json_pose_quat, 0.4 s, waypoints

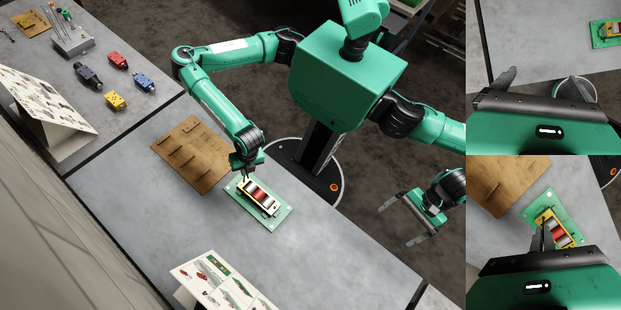R 517 -34 127, -1 -1 -100, -87 49 1, 4. L 359 439 196, 49 -15 -86, -31 -95 -1, 110. Base. Camera 917 257 1084, -38 -33 -86, -69 72 2
{"right": {"position": [0.517, -0.034, 0.127], "rotation": [0.008, 0.507, -0.862, -0.001], "gripper": 0.004}, "left": {"position": [0.359, 0.439, 0.196], "rotation": [0.039, 0.952, -0.151, 0.262], "gripper": 0.110}, "base": [0.000, 0.000, 0.000]}

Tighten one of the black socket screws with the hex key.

{"right": {"position": [0.516, -0.034, 0.120], "rotation": [0.008, 0.506, -0.862, -0.001], "gripper": 0.000}}
